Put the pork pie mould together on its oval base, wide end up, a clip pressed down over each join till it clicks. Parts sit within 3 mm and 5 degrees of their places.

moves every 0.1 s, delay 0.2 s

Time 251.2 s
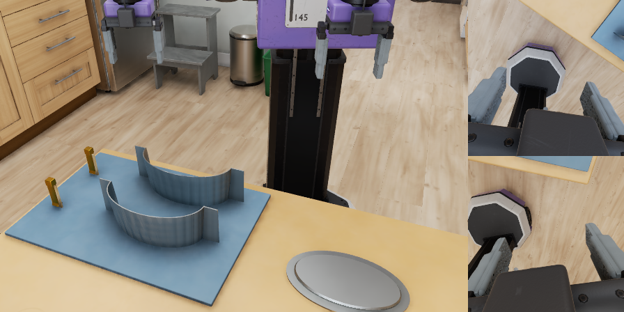C535 R448594481500600500400500502094e427572556 L554583435500600500400500502094e610505493

hold
R500497500 L500497500
R500491500e500491500 L500491500e500491500
R500482500e500482500 L500482500e500482500
R500473500e500474500 L500473500e500474500
R501467501e499470499 L501467501e500471501
R501467501e499470499 L501467500e500471501
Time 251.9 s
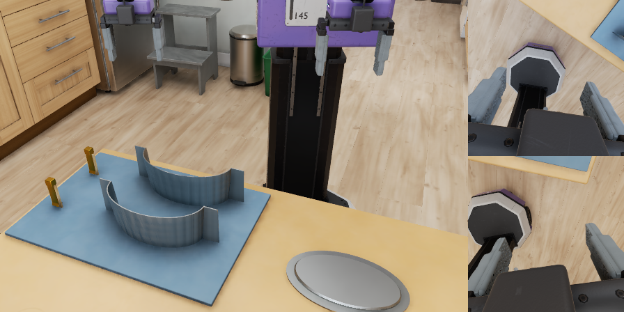C535 R448592481500600500400500502094e427569556 L553581435500600500400500502094e610503493

R500469500e500471499 L500469500e500472501
R500473500e500473500 L500473500e500473500
R500476500e500474501 L500477500e500474499
R500482500e501478502 L500483500e500477498
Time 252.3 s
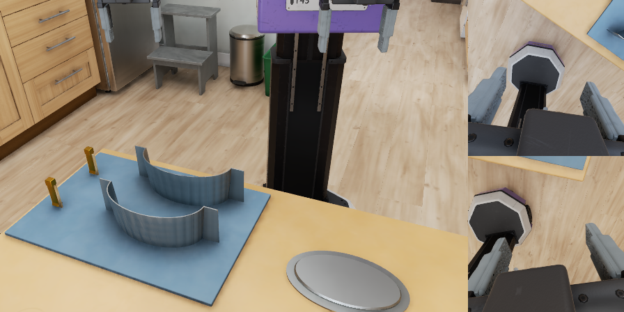C535 R448581481500600500400500502094e427559556 L554570435500600500400500502094e610493493

hold
hold
hold
hold
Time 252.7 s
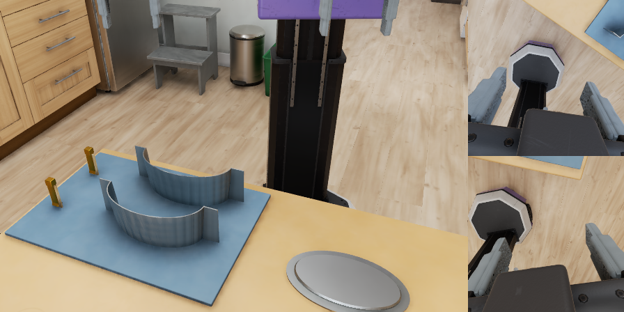C535 R448574481500600500400500502094e427552556 L554564435500600500400500502094e610485493

hold
hold
B501500502
B503500512
B506500528
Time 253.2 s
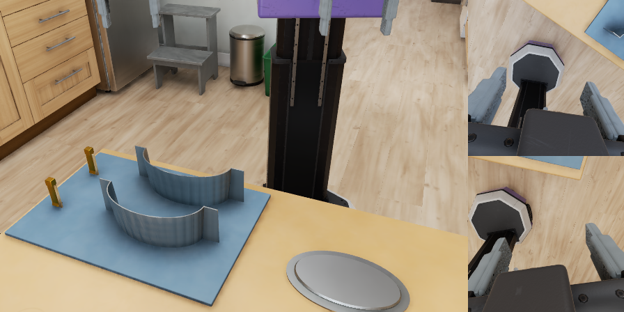C535 R448574481500600500400500502094e427552556 L553564435500600500400500502094e610485492

R502500498 L502500499 B510500545
B513501559
R503500497 B516501569
L503500499 B517501575
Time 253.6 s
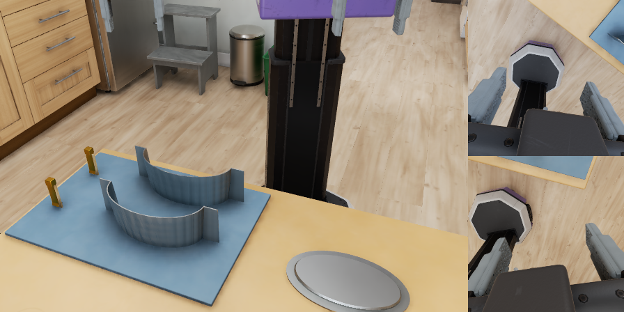C535 R452574473500600499400500495094e427552545 L561563433500600500400500496094e614485494

B518501576
B517501575
B516501569
B513501558
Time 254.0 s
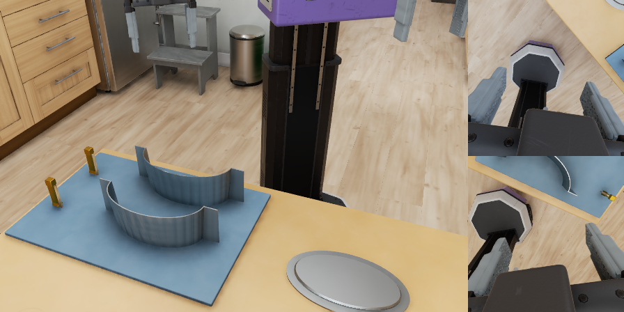C535 R472574446500600500403500476094e432551512 L587563429500600500403500476094e626485499

B510501543
L498499501 B506500526
R498499502 L497499501 B503500510
R497499502
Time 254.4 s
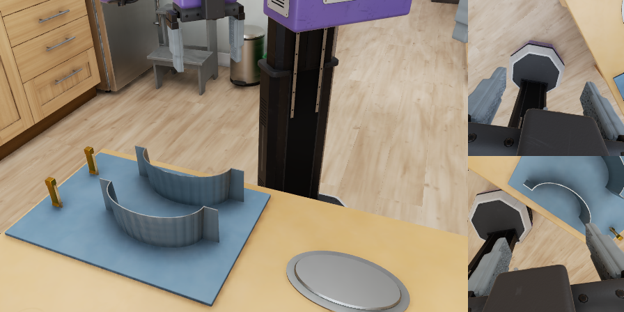C535 R492574427500600500408500460094e442551486 L608564429500600500408500460094e634485506

hold
R499500501 L499500500
hold
hold
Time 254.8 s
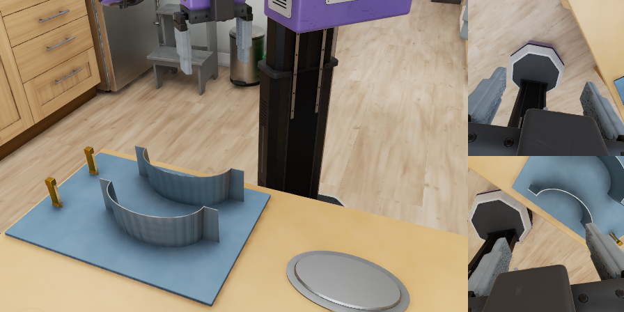C535 R494574425500600500409500458094e443552484 L609563430500600500409500458094e635485506

hold
hold
R498502499500504500500
R496505496500509500493
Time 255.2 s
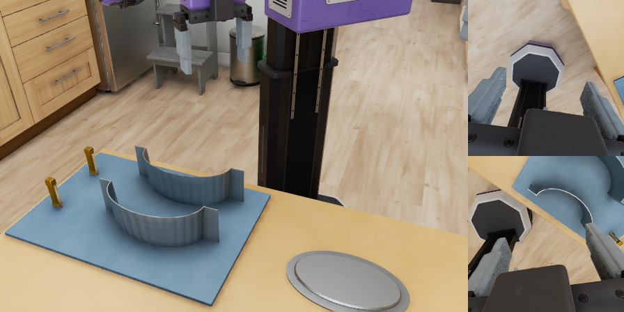C535 R494574426500600500409500458094e443552484 L609563430500600500409500458094e635485506

R491512491500519501500
R486519487500529501494
R482524484500537502500
R480526483500541502494
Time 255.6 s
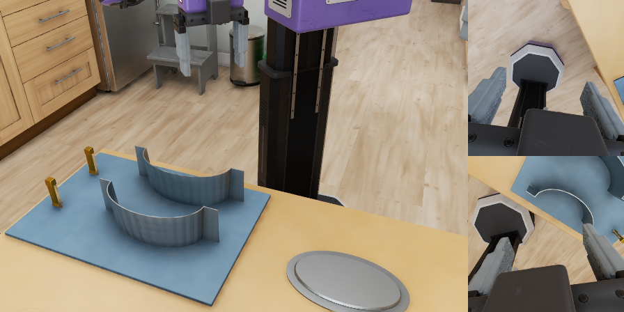C535 R493576424500600500406500466087e443552484 L609563430500600500409500458094e635485506

R479526482500542502500
R479527481500543502494
R479527481500543502500
R480527482500543502494
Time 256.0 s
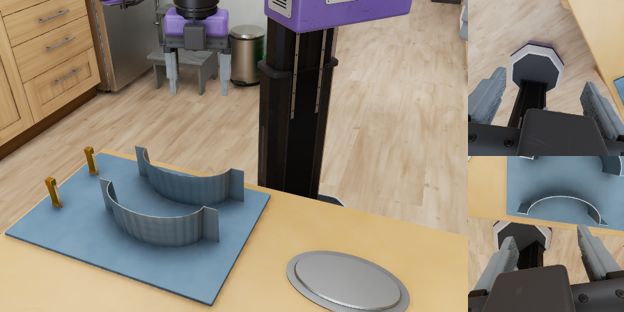C535 R486584419498600501401498511075e442552485 L609563430500600500409500458094e635485506

R480527482500543502500e501501495
R480526482500543502493
R480526482501543502500
R480526482501543502494
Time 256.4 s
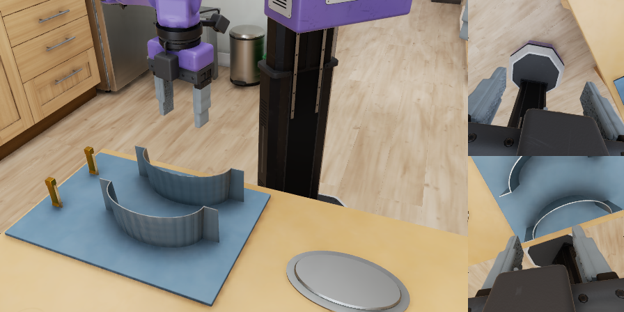C535 R479593412497600503418495557063e443551484 L609563430500600500409500458094e635485506

R480527482501543501500
R481527482501543501494
R481527482501543501500
R481526482501542500494
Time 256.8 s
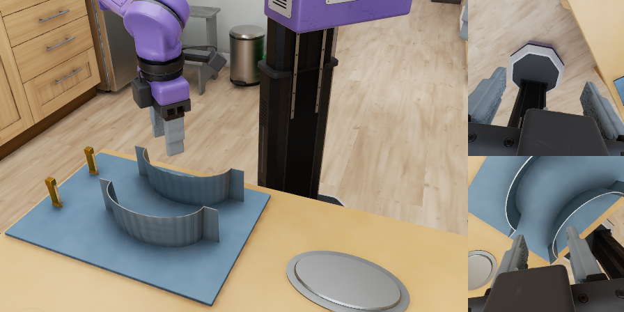C535 R473603406497600507456492589050e443550481 L609563430500600500409500458094e635485506

R481527481501542500500
R481527481501541500500
R481530482501534500500
R482531482500525500500
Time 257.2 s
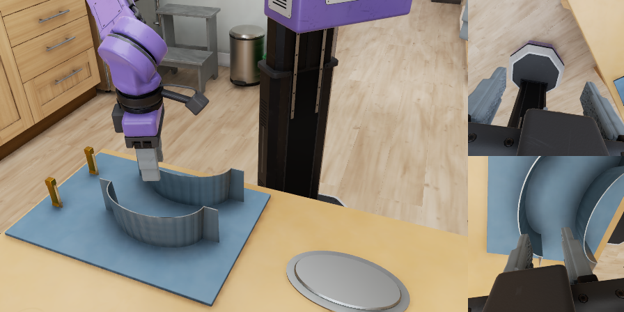C535 R466612400501600510504490599038e445548476 L609563430500600500409500458094e635485506

R486527486499514500500
R491520490499507500497
R496511495
hold
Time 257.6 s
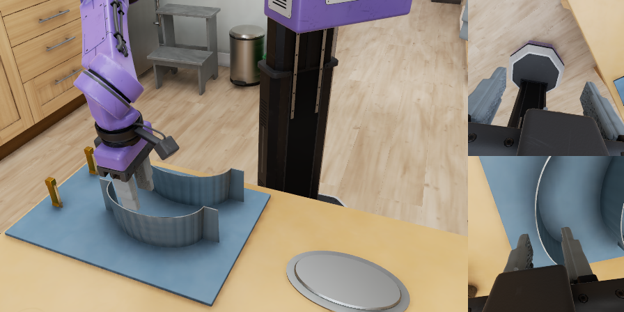C535 R460622394504599510537489592038e447547469 L609563430500600500409500458094e635485506

hold
hold
hold
hold
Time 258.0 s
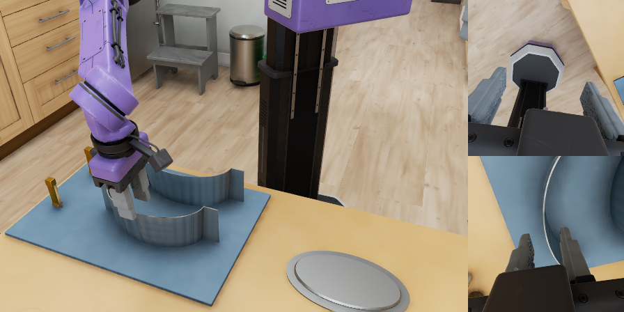C535 R459625393504599510539490592035e448546468 L609563430500600500409500458094e635485506

hold
hold
R501499500
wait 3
R501506501
R502514502
R502523503
R502527502500499500500
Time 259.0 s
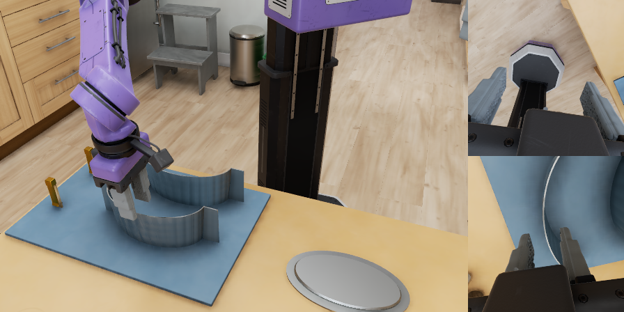C535 R459626393504599510538490592035e448546467 L609563430500600500409500458094e635485506

R501526502
R501521502
R500514502
R500507501
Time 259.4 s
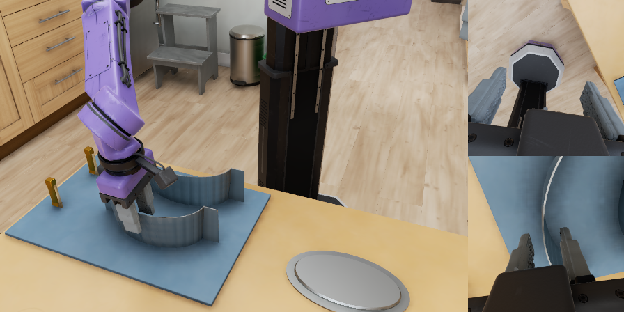C535 R460634394504599510538489592035e449546465 L609563430500600500409500458094e635485506

hold
hold
hold
R500500500500500500465
hold
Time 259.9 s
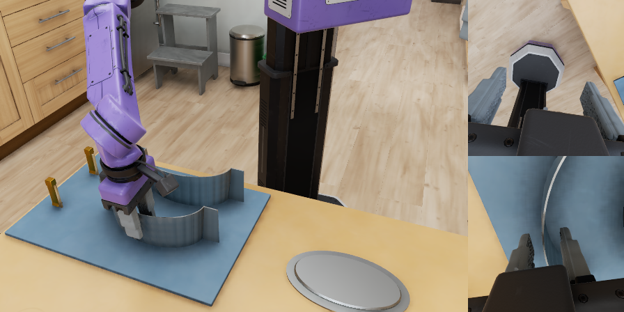C535 R460637394504599510538490592035e449546464 L609563430500600500409500458094e635485506

hold
hold
hold
hold
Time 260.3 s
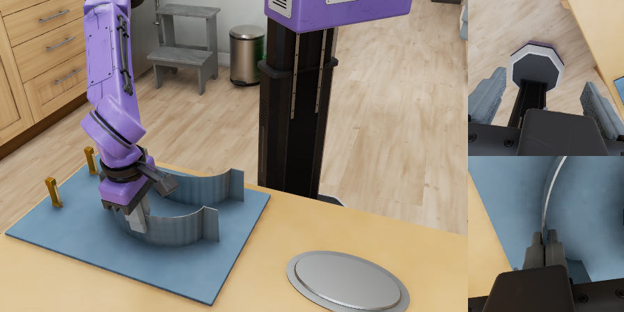C535 R460637394504599510538490592006e449546464 L609563430500600500409500458094e635485506

R500494500
R500486500
R501468500
R501452501
R501439501
R502436501500498500500
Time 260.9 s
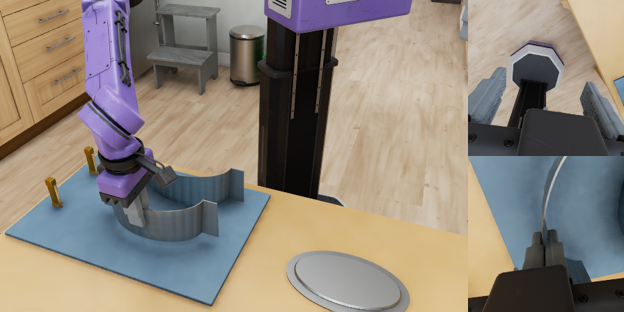C535 R460631394504599509538490592006e448547466 L609564429500600500409500458094e635485506

R509445500501491500500
R518460499501483500500
R529479498501472500500
R538492497500464500500
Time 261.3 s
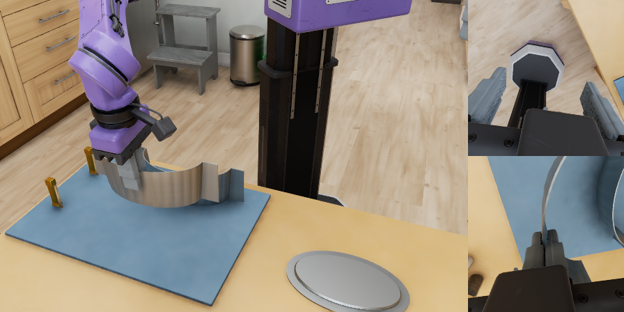C535 R461611394504600509533490594006e446547472 L609563430500600500409500458094e635485506

R543501497500459500500
R545503497500458500500
R545504497500457500500
R544504497500457500500
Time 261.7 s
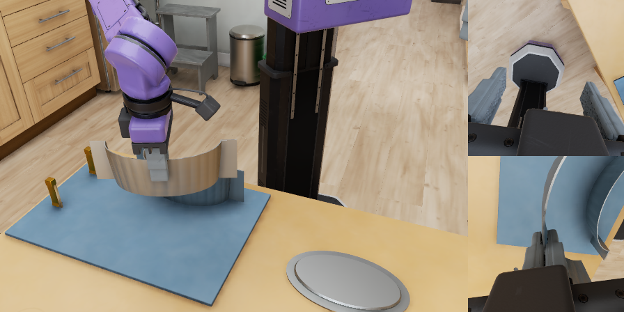C535 R473608393499600510493490599006e447546468 L609563430500600500409500458094e635485506

R544504497500457500500
R545504496500457499500
R545504496500457500500
R545504496500457500500
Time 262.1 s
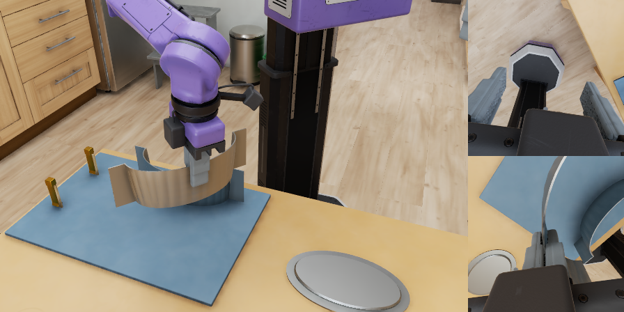C535 R490610392494599508441490580006e452543460 L609563430500600500409500458094e635485506

R545504496500458500500
R545504497500458500500
R545504497500458499500
R545504497500457500500
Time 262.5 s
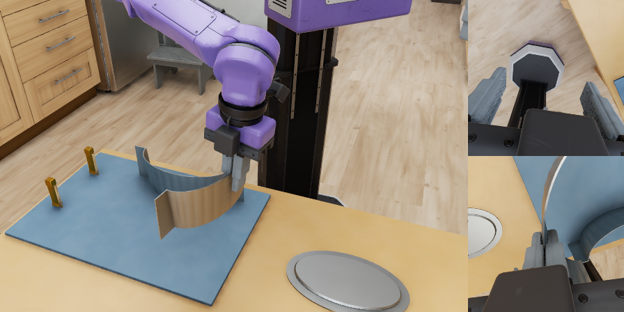C535 R503612391491599505412490547006e456541454 L609563430500600500409500458094e635485506

R545504496500457500500e521499478
R545504496500457500500
R545504496500457500500
R546504496500457499500
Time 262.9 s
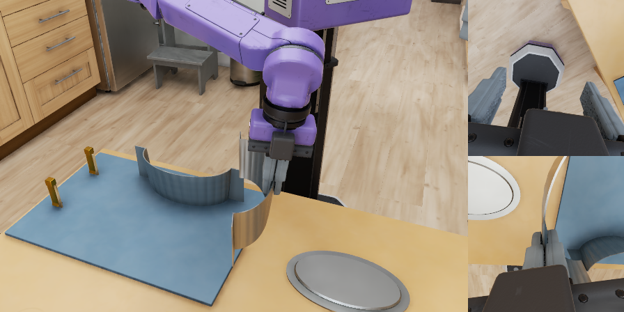C535 R518613390489599500401489499006e463539446 L609563430500600500409500458094e635485506

R546504496500457499500
R546503496500457499500
R546503496500457500500e526504483
R545504496499458500500
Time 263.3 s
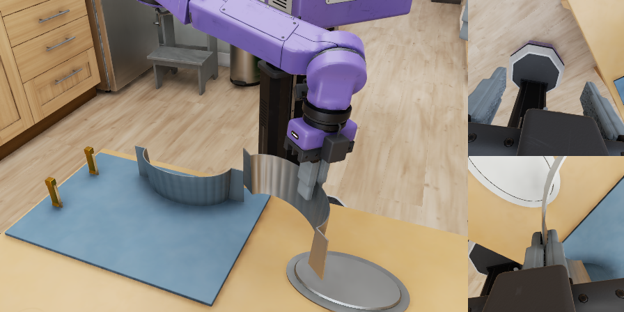C535 R534615388491600495413490451006e471539439 L609563430500600500409500458094e635485506

R543508497499461500500
R538513498499465500500
R527524499500475500500
R516534499500485499500e515517494
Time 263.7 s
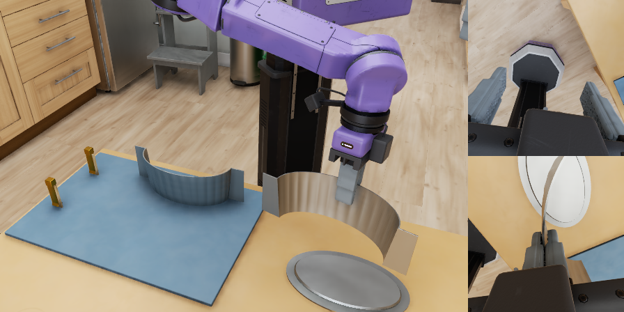C535 R549617387494599492446490416006e481541434 L609563430500600500409500458094e635485506

R506533499
R501525500
R499513500499500500500
hold
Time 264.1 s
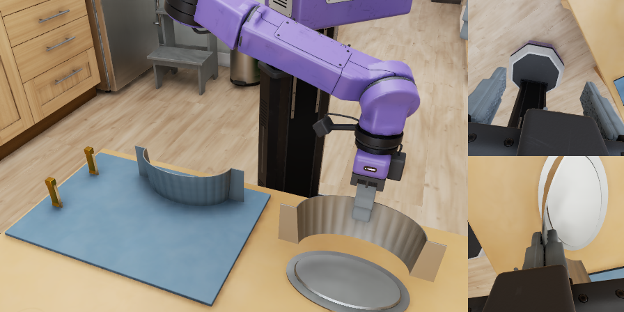C535 R555627387496600491463491408006e487545431 L609563430500600500409500458094e635485506

hold
hold
hold
hold
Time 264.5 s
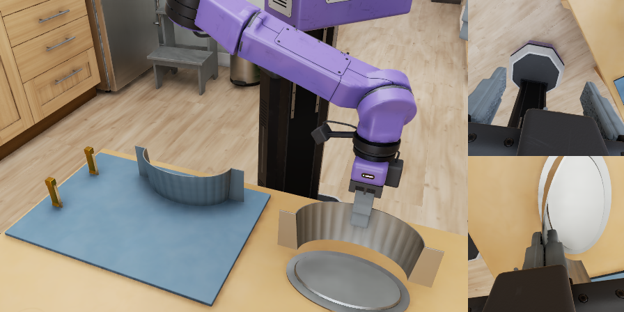C535 R554629387496599491462490408006e487546431 L609563430500600500409500458094e635485506

hold
hold
R499500500
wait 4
R500504500499500500500
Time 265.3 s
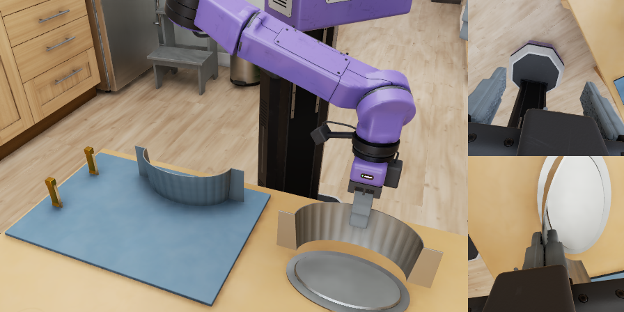C535 R554629387496599491462490408006e487546431 L609563430500600500409500458094e635485506

R499510499
R499517498
R499519498
R500516498
R500512499
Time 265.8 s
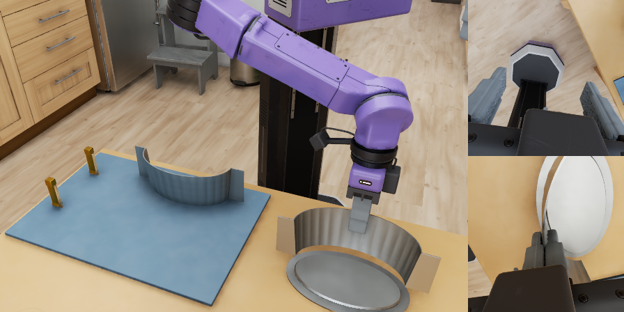C535 R554633386496599490462489408006e488547431 L609563430500600500409500458094e635485506

R500507499499500500500
R499505499
R499503499
R500502500500500500529
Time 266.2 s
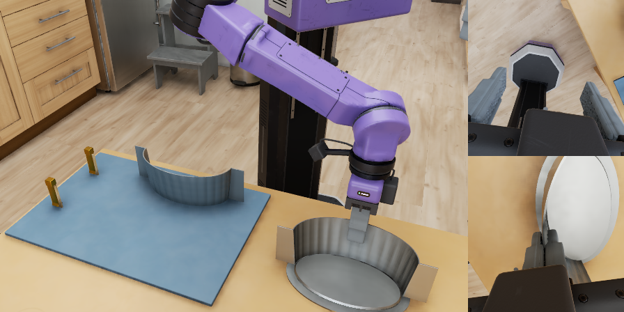C535 R554637386496599490462489408006e489549430 L609563430500600500409500458094e635485506

R500501500
hold
hold
hold
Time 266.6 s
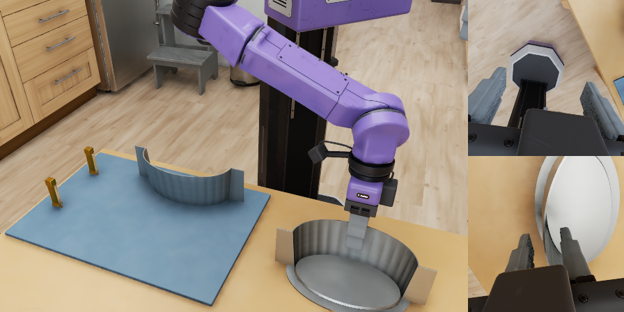C535 R554638386496599489462489408035e489549430 L609563430500600500409500458094e635485506

hold
R500495501
R501487502
R501471503e492490502
R501456505e489485503
R495449509e482482506
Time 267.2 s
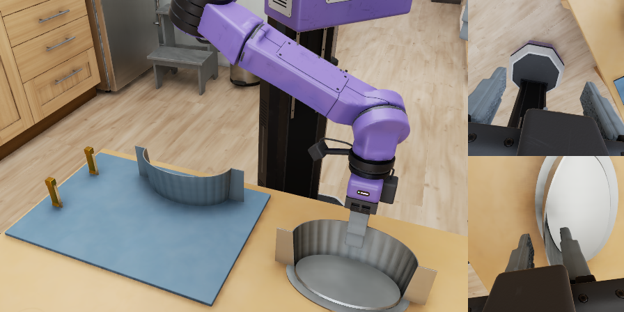C535 R554636386496599489462489408035e489549430 L609563430500600500409500458094e635485506

R486451513501500500500e475482512
R467467519503500500500e462487520
R449482524505501499500e451495529
R435494527506501498500e444501539
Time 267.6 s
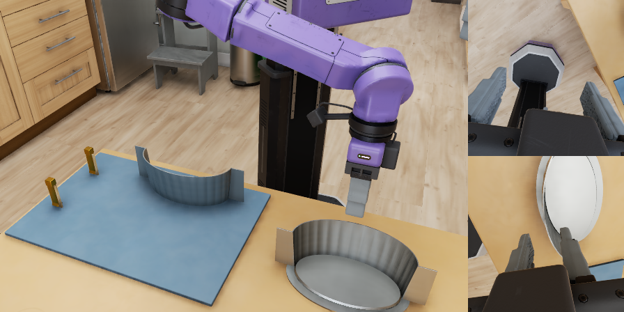C535 R550619390497599490462489408035e480542434 L609563430500600500409500458094e635485506

R429499530506500498500
R428500531506500498500
R428501532506500499500
R428501531506500499500
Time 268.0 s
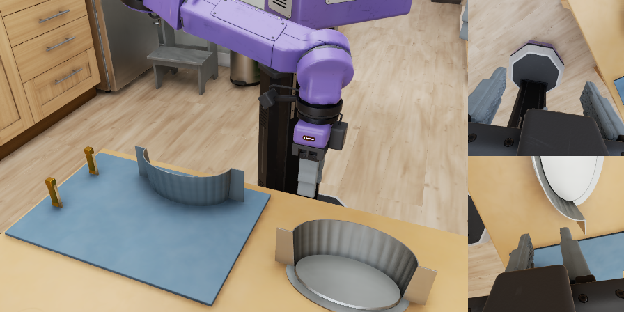C535 R530617398499600495462495408035e466542444 L609563430500600500409500458094e635485506

R427501531506500498500
R427501531506500498500
R427501531506500498500
R428502531506500499500
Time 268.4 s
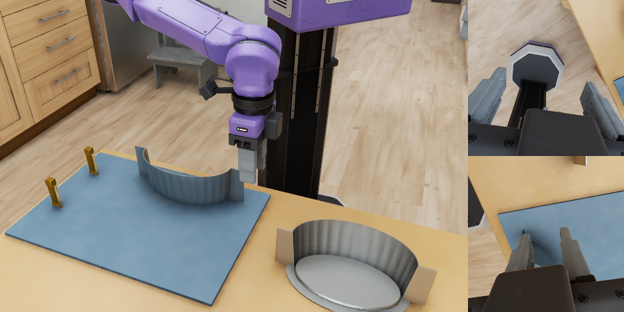C535 R506617407501600501462501408035e450544463 L609563430500600500409500458094e635485506

R430504530505500499500
R438511527504500499500
R450518522504500499500
R467519514
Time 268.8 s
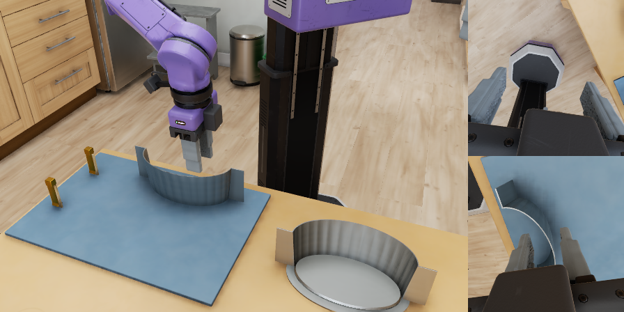C535 R483618417503600507462507408035e442547484 L609563430500600500409500458094e635485506

R481516508
R492509503
hold
hold
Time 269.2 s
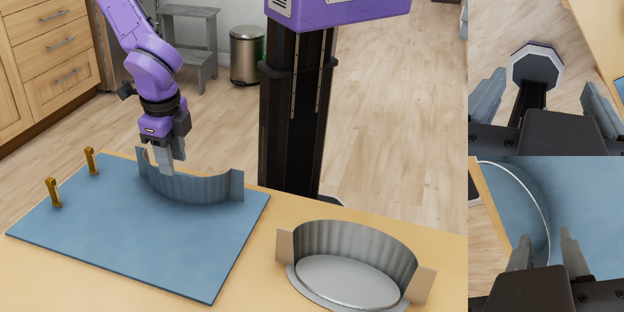C535 R472624422504599510462511408035e441548493 L609563430500600500409500458094e635485506

hold
R500507500
R500514500
R501523501
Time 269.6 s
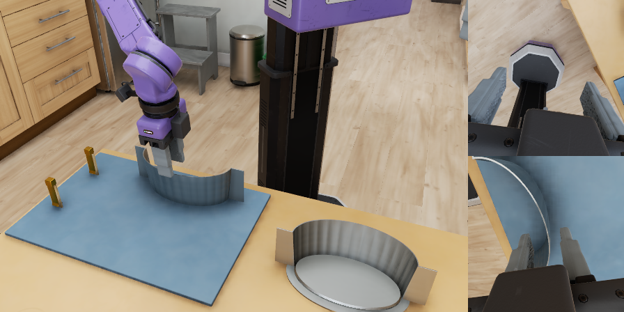C535 R471625422504599510462510408035e441549493 L609563430500600500409500458094e635485506

R501527502
R501526503
R500521502
R500514502
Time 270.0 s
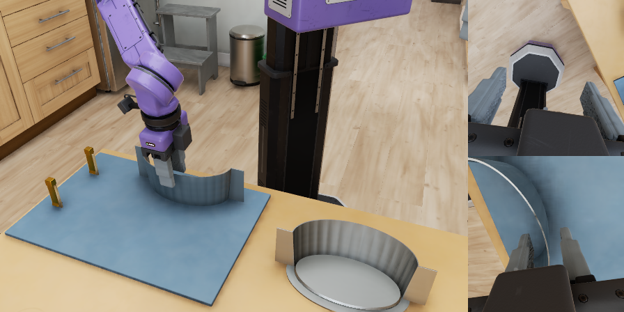C535 R471632422504599510462511408035e441549491 L609563430500600500409500458094e635485506

hold
R501503500
hold
hold
